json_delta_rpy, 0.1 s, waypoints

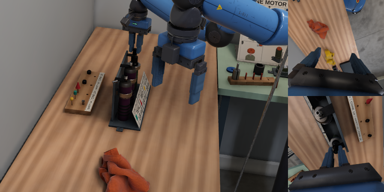R 174 -631 182, 0 0 -100, 38 -93 0, 18. L 626 -121 394, 0 0 -100, 0 100 0, 94. Base. Camera 1371 385 881, -68 -54 -50, -66 75 8

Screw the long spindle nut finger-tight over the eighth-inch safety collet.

{"right": {"position": {"x": 0.0, "y": -0.7, "z": 0.2}, "rotation": {"roll": 0.0, "pitch": 0.0, "yaw": 0.4}, "grip": 0.28}, "left": {"position": {"x": -0.2, "y": -0.2, "z": 0.3}}, "base": {"forward": 0.1, "left": -0.2, "turn_left": 0.0}}
